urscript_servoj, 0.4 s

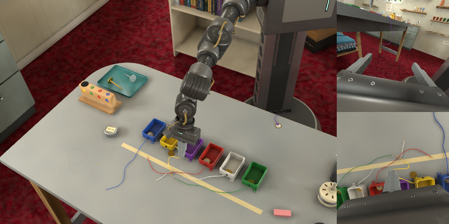R joints 96 33 -117 18 -71 18 -66, 681 -600 935, 24 -15 -96, -54 -84 0, 0. L joints 52 38 -98 69 -9 60 -143, 474 138 744, -14 -98 -13, -99 14 -3, 110. Torso joints 697. Camera 1514 -609 2062, -68 -2 -73, 7 99 -8
servoj([1.6683, 0.5674, -2.0377, 0.3078, -1.2373, 0.3220, -1.1590]) # right
rq_move(255) # right
servoj([0.9023, 0.6686, -1.7127, 1.2084, -0.1492, 1.0436, -2.4952]) # left
rq_move(0) # left
set_torso([0.697])

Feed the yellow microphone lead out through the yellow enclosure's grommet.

sync()
